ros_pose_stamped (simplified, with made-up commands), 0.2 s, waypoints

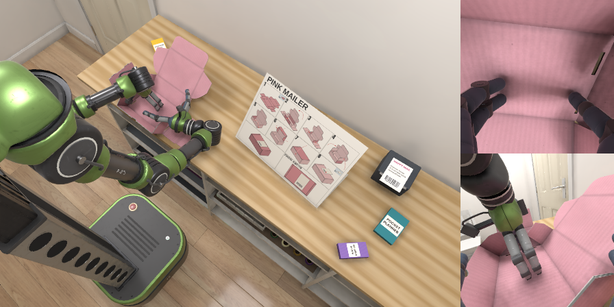R 490 45 99, 29 96 -3, 96 -29 -5, 126, tips 0 -93 134, 12 93 135, -12 92 135. L 484 151 20, 19 -2 -98, 0 100 -2, 80, tips 0 49 145, 12 -48 146, -12 -47 147. Base. Camera 57 -640 1117, 36 30 -88, 64 -77 0
right_pose: {position: {x: 0.4903, y: 0.0448, z: 0.0990}, orientation: {x: -0.586, y: -0.414, z: -0.547, w: 0.431}}
right_gripper: {position: 0.1261}
right_thumb: {thumb_x: 0.0000, thumb_y: -0.0928, thumb_z: 0.1337}
right_index: {index_x: 0.0115, index_y: 0.0926, index_z: 0.1346}
right_middle: {middle_x: -0.0115, middle_y: 0.0924, middle_z: 0.1347}
left_pose: {position: {x: 0.4842, y: 0.1507, z: 0.0199}, orientation: {x: -0.001, y: 0.996, z: -0.012, w: 0.093}}
left_gripper: {position: 0.0797}
left_thumb: {thumb_x: 0.0000, thumb_y: 0.0492, thumb_z: 0.1448}
left_index: {index_x: 0.0115, index_y: -0.0479, index_z: 0.1456}
left_middle: {middle_x: -0.0115, middle_y: -0.0473, middle_z: 0.1468}
base: {forward: 0.0000, left: 0.0000, turn_left: 0.000}

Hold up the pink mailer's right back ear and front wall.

right_pose: {position: {x: 0.4921, y: 0.0489, z: 0.0890}, orientation: {x: -0.589, y: -0.415, z: -0.544, w: 0.430}}
right_thumb: {thumb_x: 0.0000, thumb_y: -0.0938, thumb_z: 0.1326}
right_index: {index_x: 0.0115, index_y: 0.0936, index_z: 0.1336}
right_middle: {middle_x: -0.0115, middle_y: 0.0929, middle_z: 0.1333}
left_pose: {position: {x: 0.4829, y: 0.1522, z: 0.0080}, orientation: {x: -0.001, y: 0.996, z: -0.020, w: 0.092}}
left_gripper: {position: 0.0785}
left_thumb: {thumb_x: 0.0000, thumb_y: 0.0471, thumb_z: 0.1459}
left_index: {index_x: 0.0115, index_y: -0.0465, index_z: 0.1469}
left_middle: {middle_x: -0.0115, middle_y: -0.0476, middle_z: 0.1468}
base: {forward: 0.0000, left: -0.0001, turn_left: 0.000}
